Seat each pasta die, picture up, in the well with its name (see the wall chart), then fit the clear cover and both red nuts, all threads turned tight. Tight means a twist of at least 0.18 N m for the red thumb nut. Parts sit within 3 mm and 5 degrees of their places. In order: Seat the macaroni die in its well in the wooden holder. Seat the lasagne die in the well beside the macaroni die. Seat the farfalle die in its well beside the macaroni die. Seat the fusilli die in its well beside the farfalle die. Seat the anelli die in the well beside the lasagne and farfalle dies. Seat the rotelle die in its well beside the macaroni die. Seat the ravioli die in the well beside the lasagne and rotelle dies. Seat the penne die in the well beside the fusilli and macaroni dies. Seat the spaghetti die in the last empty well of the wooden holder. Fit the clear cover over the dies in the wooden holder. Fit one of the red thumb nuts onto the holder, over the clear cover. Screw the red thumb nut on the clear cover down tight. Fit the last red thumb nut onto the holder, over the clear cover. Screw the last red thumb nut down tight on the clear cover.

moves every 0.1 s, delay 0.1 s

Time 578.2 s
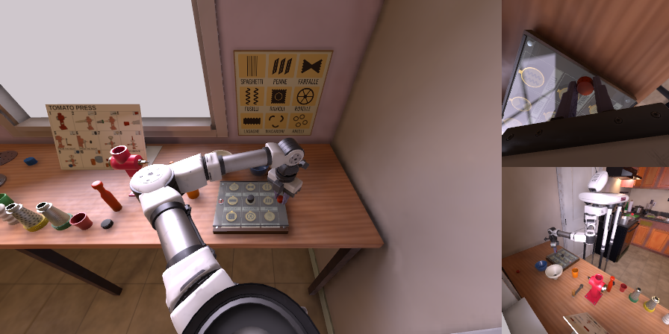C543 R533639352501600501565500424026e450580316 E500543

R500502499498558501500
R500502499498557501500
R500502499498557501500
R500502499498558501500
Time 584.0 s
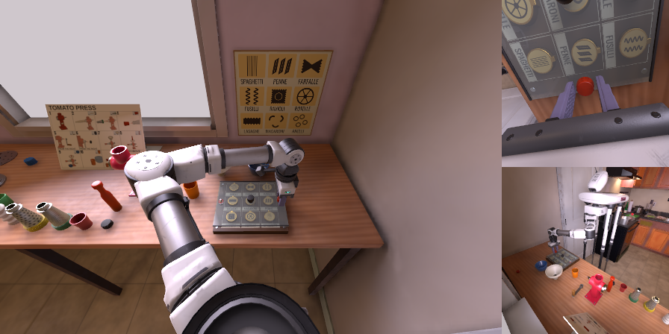C543 R533639351500600500493500600035e451571316 E500543

hold
R500500500500500500478
hold
hold
hold
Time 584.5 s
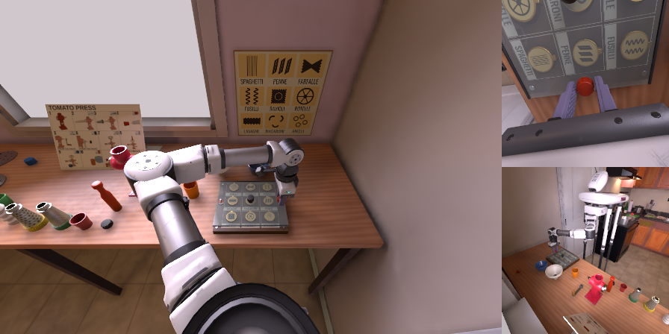C543 R533639351500600500491500600026e451571316 E500543

hold
hold
R500500500500508500500
R500500500500522500500
R500500500499537500500
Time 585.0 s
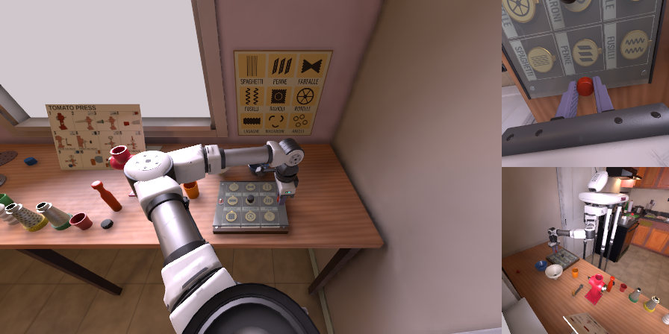C543 R533639351500600500495500600025e451571316 E500543

R500500500499549500500
R500500500499555500500
R500500500499557500500
R500500500499557500500
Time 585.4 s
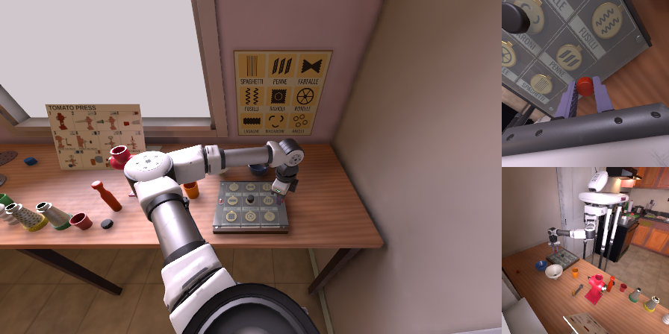C543 R533639351500600501556499583025e450571316 E500543

R500500500498557500500
R500500500498557500500
R500500500498557500500
R500500500498557501500
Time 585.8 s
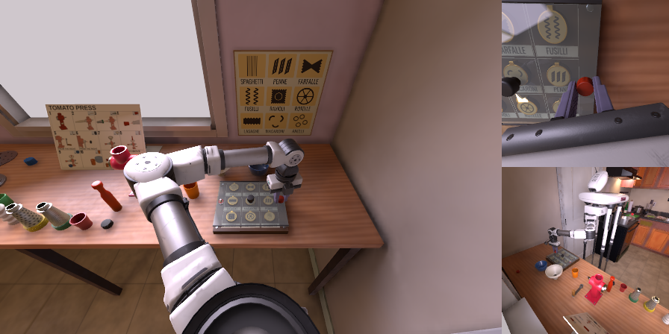C543 R533639351501600501599499515025e450572316 E500543

R500500500498557501500
R500500500498557501500
R500500500498557501500
R500500500499557501500
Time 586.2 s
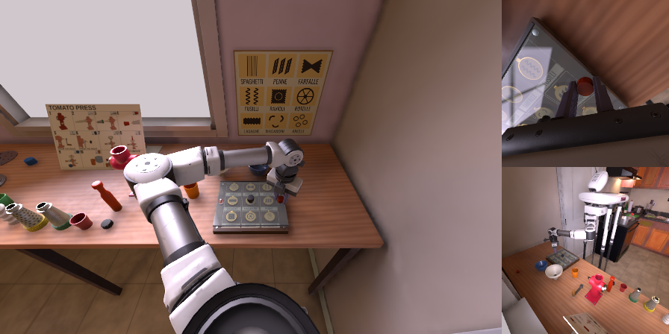C543 R533639351501600501578500438025e450572316 E500543

R500500500499557501500
R500500500499557501500
R500500500499557501500
R500500500499557502500
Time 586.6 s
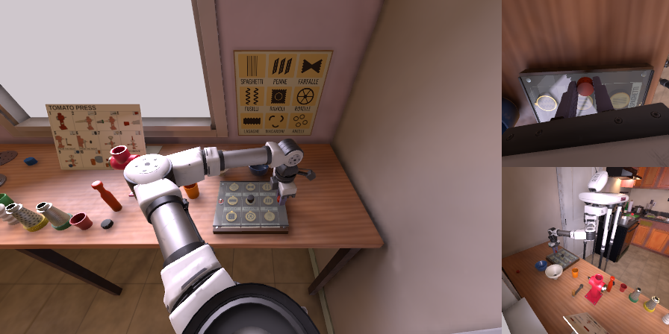C543 R533640351501600501507501400025e450573316 E500543

R500500500499557502500
R500501500499557502500
R500501500499557502500
R500501500499557502500
